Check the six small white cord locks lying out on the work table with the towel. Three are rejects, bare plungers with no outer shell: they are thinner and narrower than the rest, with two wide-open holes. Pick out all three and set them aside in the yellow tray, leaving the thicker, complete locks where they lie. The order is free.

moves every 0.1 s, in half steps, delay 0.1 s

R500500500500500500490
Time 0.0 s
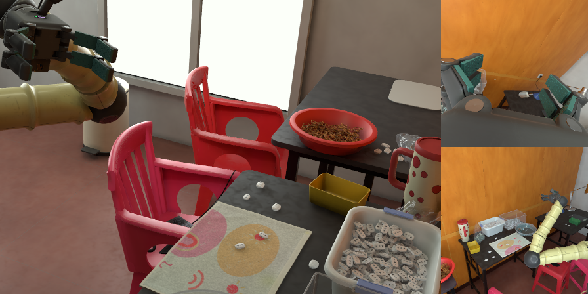C527 R454566441563507423425480437112e437638577

R508506491499502497500
R522516478498506492483
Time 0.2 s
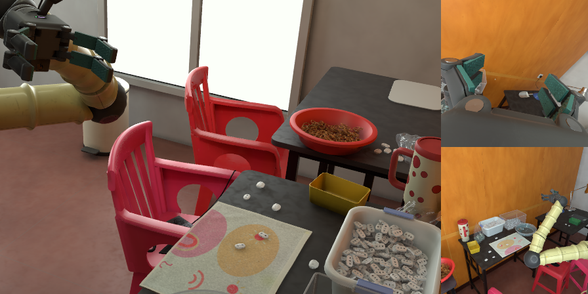C527 R455567440563506422425481437101e437639577

R540528466497510486500
R552540457496514484489
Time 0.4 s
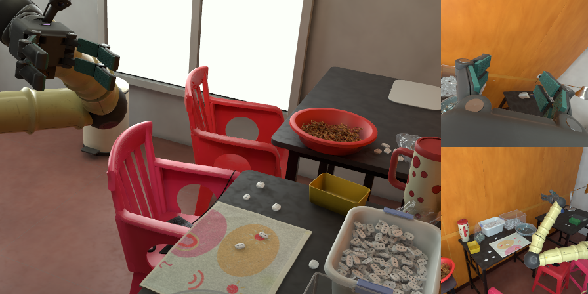C527 R460571435559501420421485441089e438644574

R558548451495516481500e502590466
R563556447495516478500
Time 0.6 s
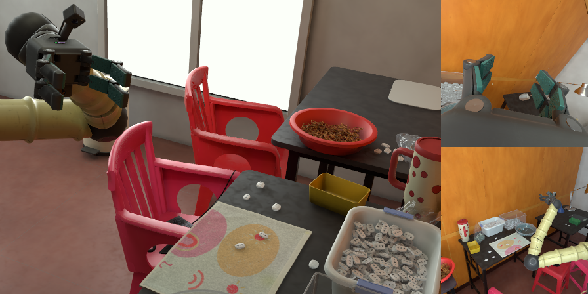C527 R465574431555498417417489445082e438653571

R548544459496512484500e495554485
R522520483e493500512
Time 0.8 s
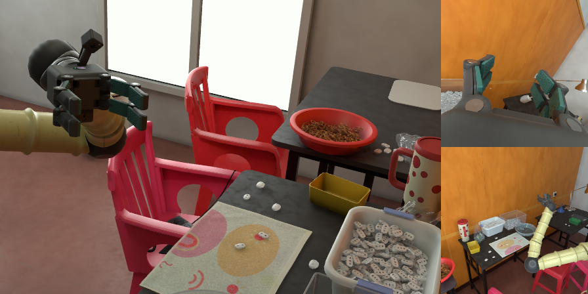C527 R471580426551493414414493449082e438660569

Re492466525
R496498502e490456532
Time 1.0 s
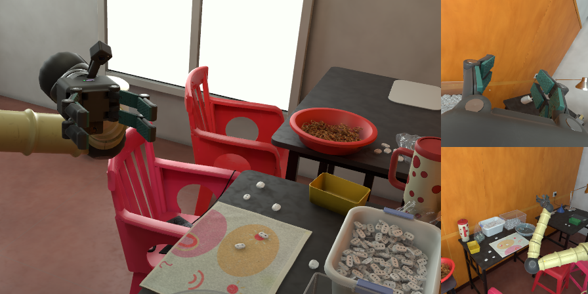C527 R471580425551492414414494450082e437657571

R512512491499504497491e492474521
R538538469499510490500e497510501
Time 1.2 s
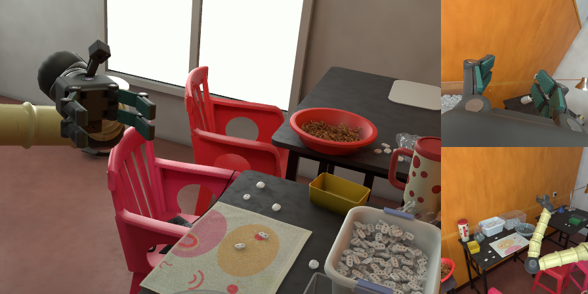C527 R472581425550492414413495451077e436653574

R560558455499514483500
R568568453499516483500
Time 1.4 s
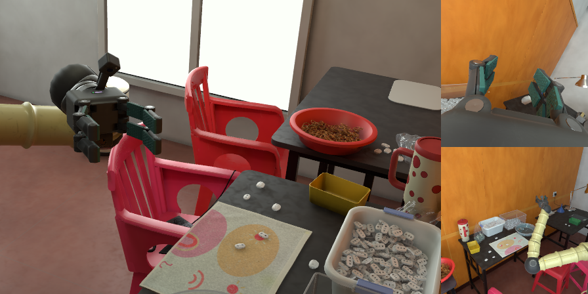C527 R479587419545488411411500455073e436656572

R565570458500516484500
R566570465502514485500
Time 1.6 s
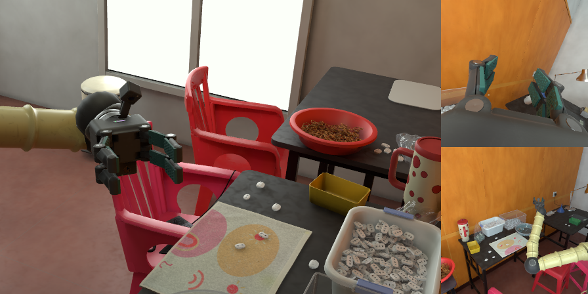C527 R486595415538486409408505461073e437655572

R568574473505512489500e507406523
R567574487509510494500e506370525
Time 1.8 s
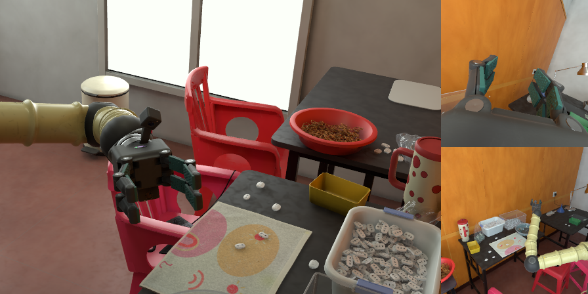C527 R493603411533485407407510465073e438647574

R562570505514508497500
R554562523518504501500
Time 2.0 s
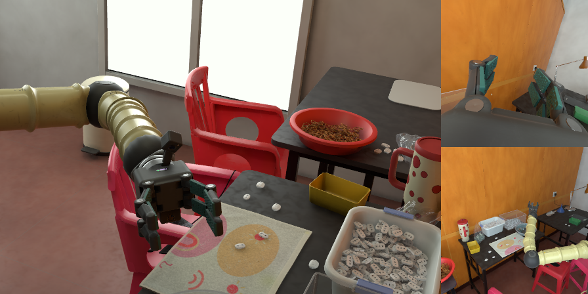C527 R500610411530488405406513469073e438632576

R548556536520500505500e485334514
R543548549522496511500e475338511
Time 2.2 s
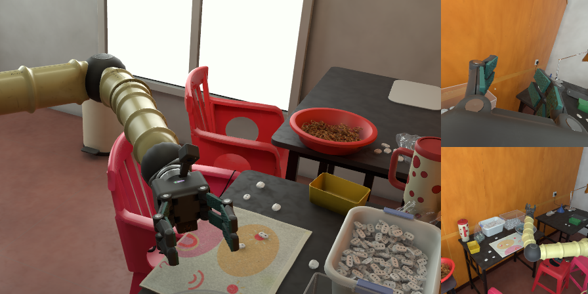C527 R505617414530495405406513470073e437616578

R538544561525494513500e466334503
R535544570527492517500
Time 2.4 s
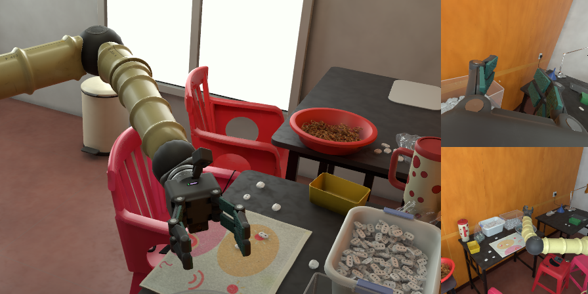C527 R510623422532507406406511469073e433599579

R530542579528490519500
R526540584528488519500
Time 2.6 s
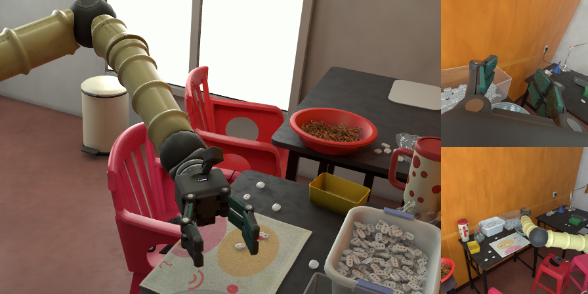C527 R513627429534515407406508467073e429583577

R526538588528488519500
R524540592530488520500
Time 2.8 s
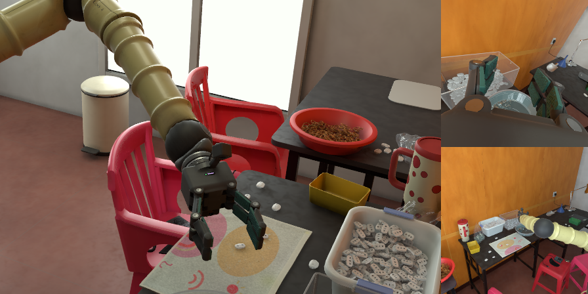C527 R516631439537526411407505463073e424568574

R523542593531486521500
R524542596531484521500
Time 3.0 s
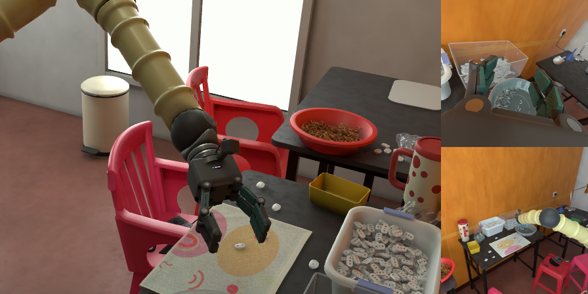C527 R518636449539539416409502459073e419553567

R524540596529484522500
R522542595529484522500
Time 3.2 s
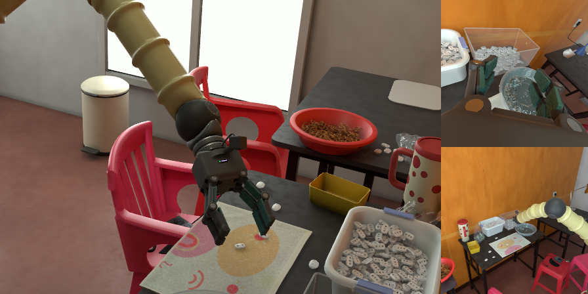C527 R522641462540552424412499453073e416543558

R519540596529482522500
R517538595529482522500
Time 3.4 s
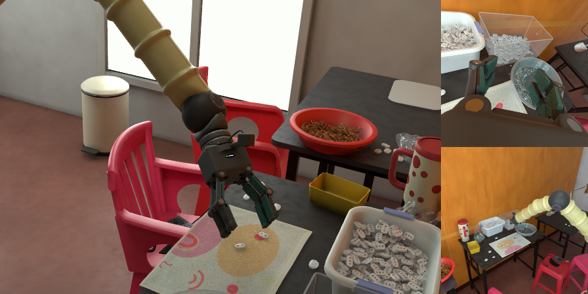C527 R523644470540560431415497448073e414535548

R519538596530480520500
R519540596528480519500
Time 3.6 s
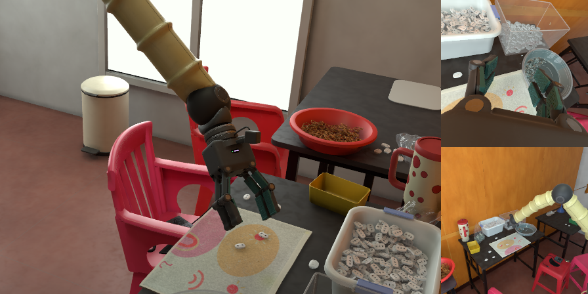C527 R526648481540569440419496442073e414530537

R519544596527482521500
R521546597527482521500
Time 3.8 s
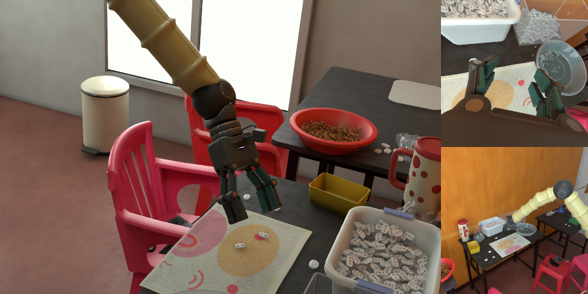C527 R528652492538577449423496436073e416528527

R524550592527484521500
R523554589527484521500
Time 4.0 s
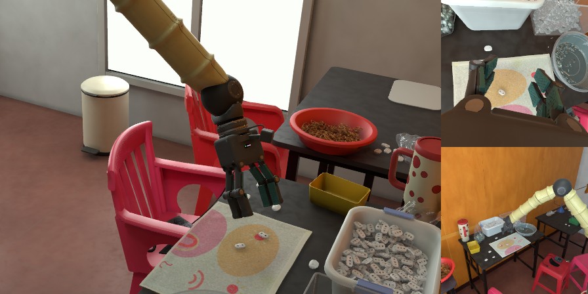C527 R531658505534586462429497430073e420529518

R524556580524486519500
R523554566521490515500
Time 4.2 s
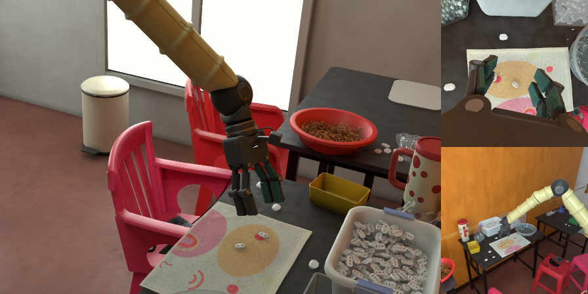C527 R533662512531590468432498427073e425533510

R520548545516494512500
R515538525509496508500
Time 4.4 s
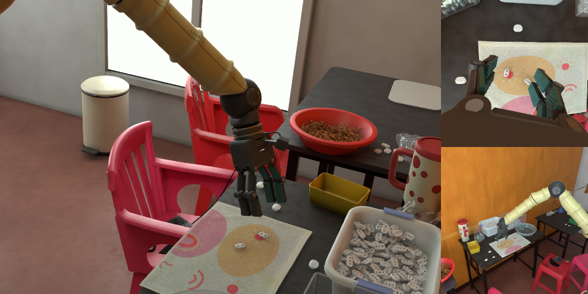C527 R536666517528593474434499425073e430538506

R509526512505498503500
R503514507
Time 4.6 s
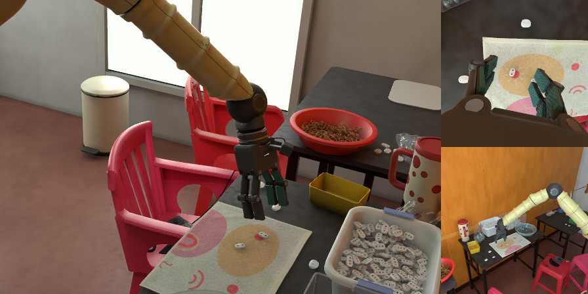C527 R537670519527593476434499424073e432540505

R500506500502500501500
hold
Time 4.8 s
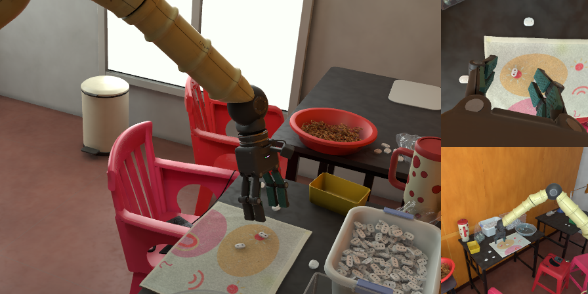C527 R537670519526594477434499424073e432541504

hold
hold
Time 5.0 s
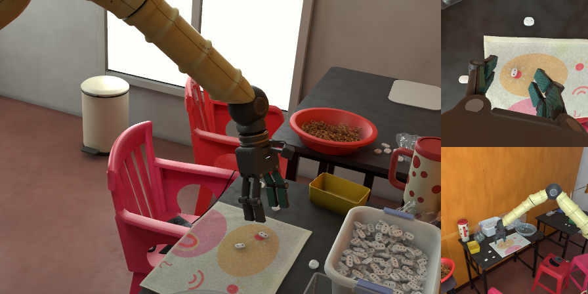C527 R537670519526594477434500424073e432541504

hold
R506510490501500498460
R514524481501500498460
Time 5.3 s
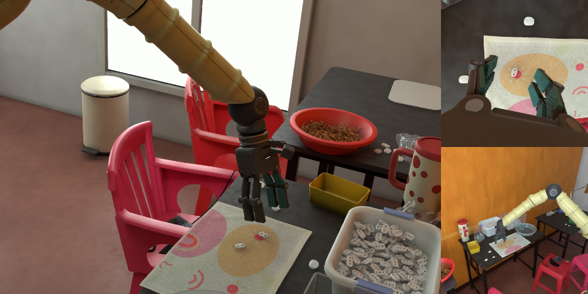C527 R537670519526594477435500424073e433542504

R516538477500500500460
R513542482500498500460
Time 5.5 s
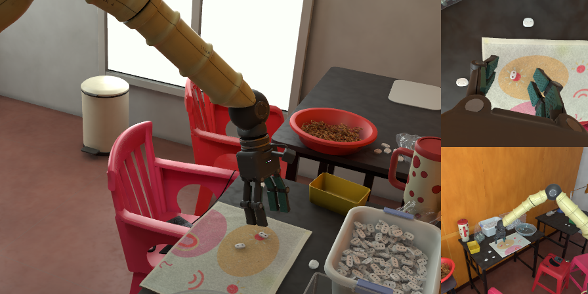C527 R539673516527594477434500424049e435544503

R508534491
R501524498
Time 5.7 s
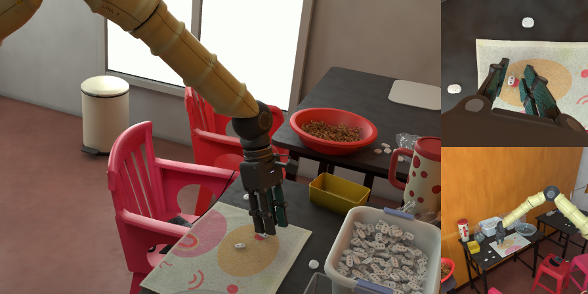C527 R540678515527594477435500424023e437547502

R499514502
R499506502
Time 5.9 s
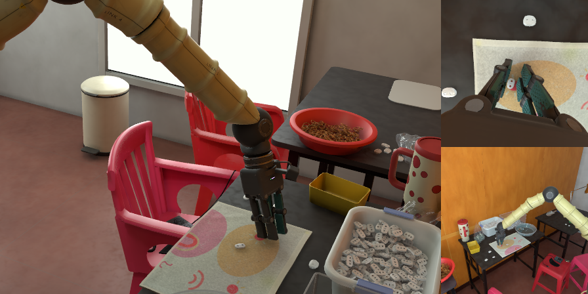C527 R540681514527594478435500424021e438548503

hold
R497500501500500500490
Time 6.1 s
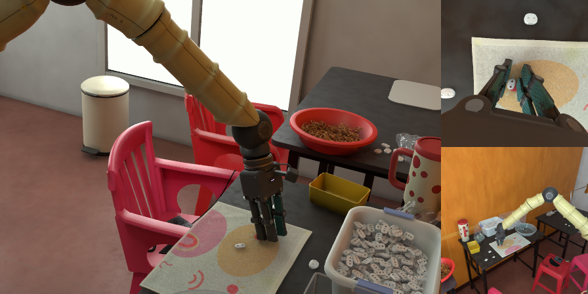C527 R541681514527594477435500424021e438548503

R499500502498500499490
R500500500498500499490
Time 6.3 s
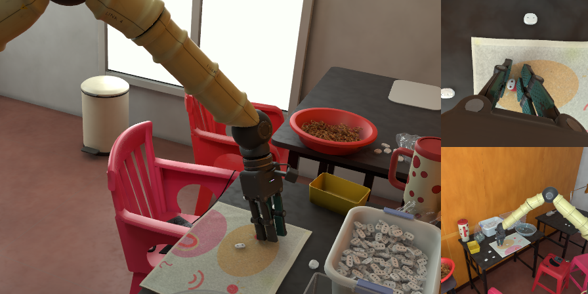C527 R540681514527594477435500424014e438548504

R500498500500500500494
hold
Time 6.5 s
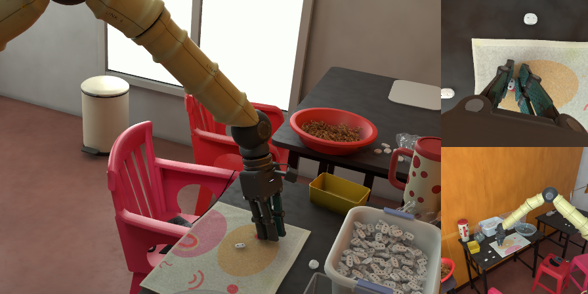C527 R540681514527593477435500424014e438548504

hold
R499500502
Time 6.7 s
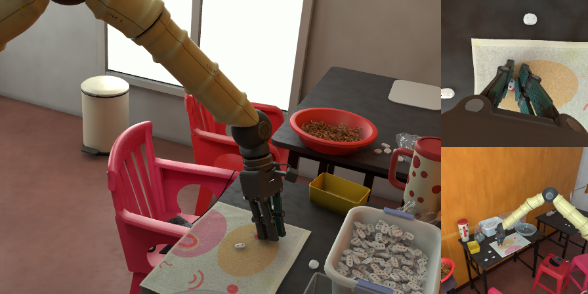C527 R541681514527594477435500424013e438548503

hold
hold
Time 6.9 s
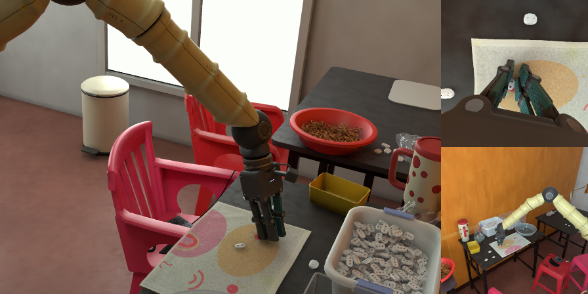C527 R540681514527594477435500424013e438548504

hold
R503484507
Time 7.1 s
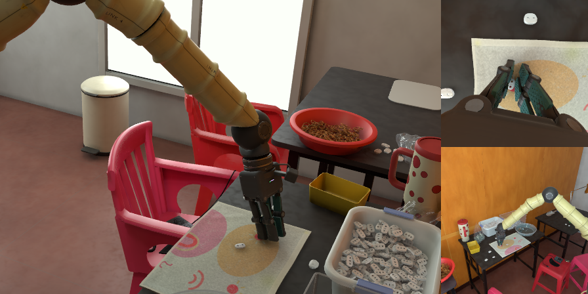C527 R540681514527594477435500424013e438548503

R511470513
R523458528500498500500
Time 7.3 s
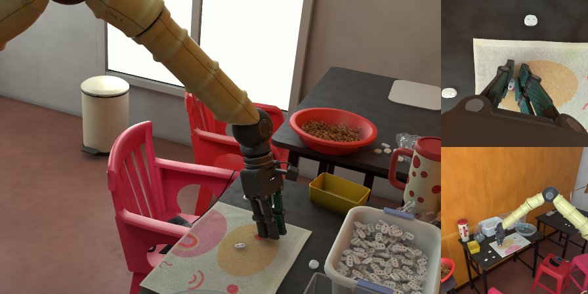C527 R541678516527594477435500424013e437547503

R536456541500496500500
R550458553500496500500
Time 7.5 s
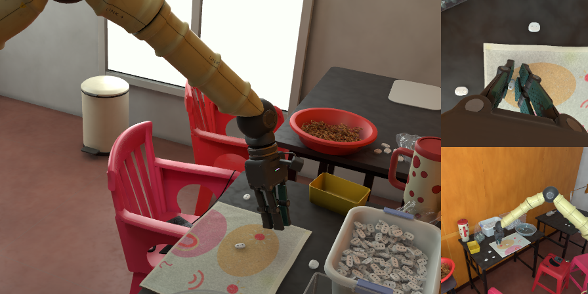C527 R545673520527594478436500423013e438548504

R556464562500496500500
R559470569498496499500
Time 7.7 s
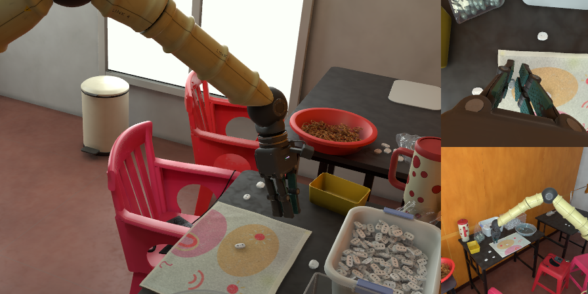C527 R551669526527594478437500422013e440551506

R561474570499494497500
R564480572501494498500
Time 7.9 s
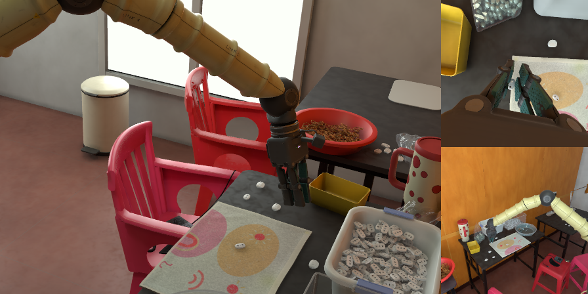C527 R558666534528594478439499421013e442555511

R564484572501494498500
R562490571
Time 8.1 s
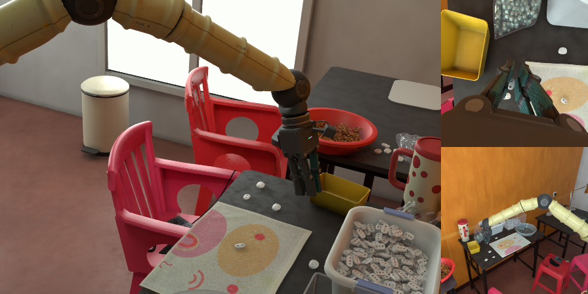C527 R565665541528594479440500420013e446562515

R562492571499496497500
R557494565501494498500
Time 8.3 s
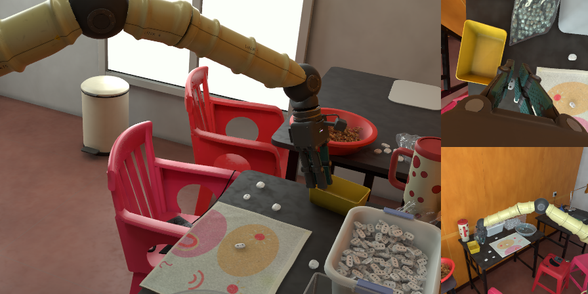C527 R572664549528594479441500419013e449571521

R548498555
R536502541
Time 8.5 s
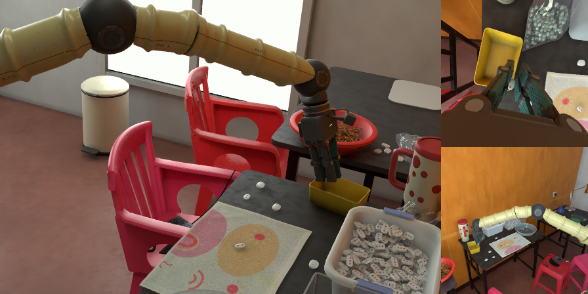C527 R577663555528594480443500418013e452579525

R525504529499498497500
R512502514
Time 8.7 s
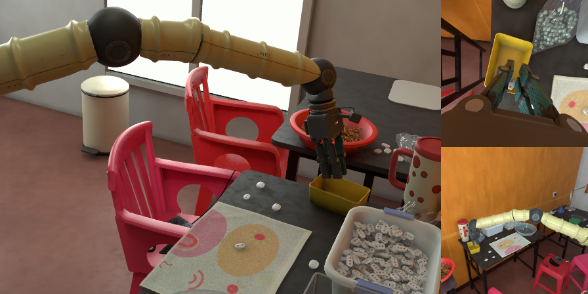C527 R580664558529594480443500418013e453585528

R506500506
hold
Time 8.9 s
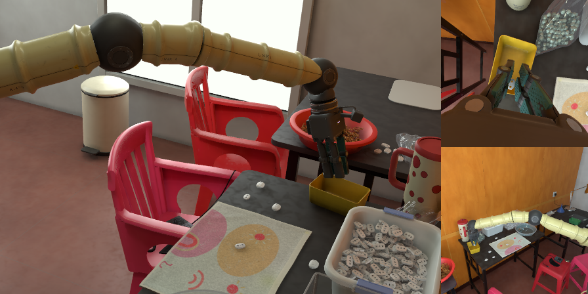C527 R581664559530593480443500418013e454586529

hold
hold
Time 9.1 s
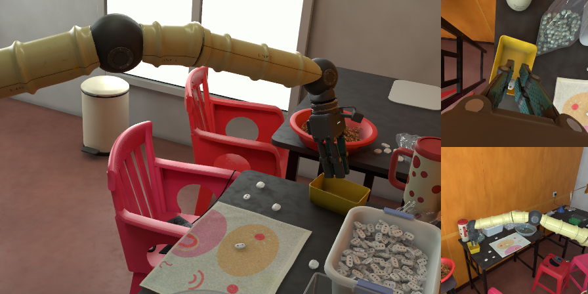C527 R581664559530593480444500417013e454586529

hold
hold
R497518505500498500500
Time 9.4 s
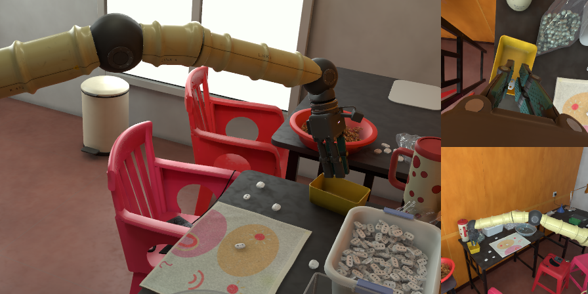C527 R581664559530593480444500417013e454586529

R495536509500496500500
R495554509
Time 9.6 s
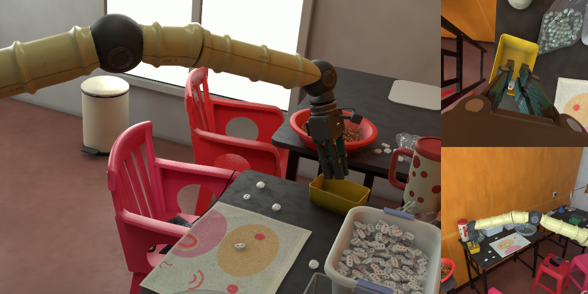C527 R581668560530593480445500417013e454587529

R498558503500498500500
R500552500
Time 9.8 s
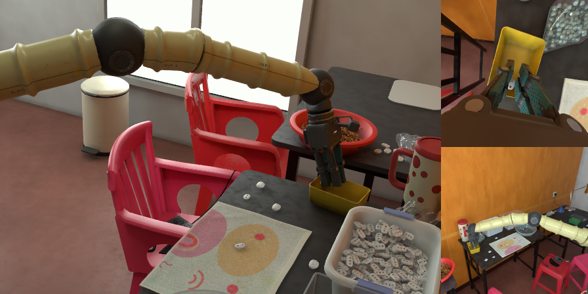C527 R581674561530593480445500416013e455590530

R500538500
R499518502
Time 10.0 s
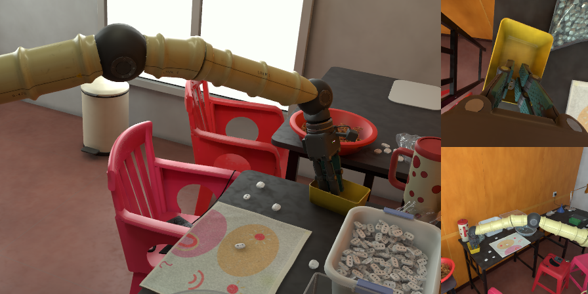C527 R581680561530593481445500416013e455592530

R499506502500500500510
R498502499500500500505
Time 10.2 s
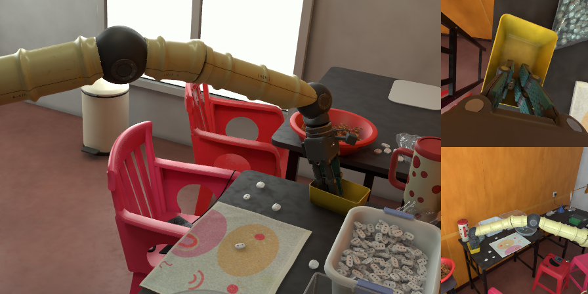C527 R581680561530593481446500416013e455593530

hold
R500500500
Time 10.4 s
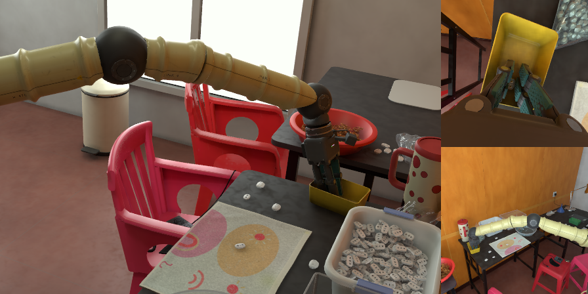C527 R581680560530593481446500416014e455593530

hold
hold
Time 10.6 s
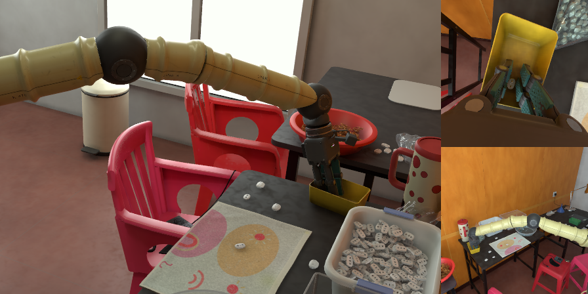C527 R581680561530593481446500416019e455593530

hold
hold
R499478502
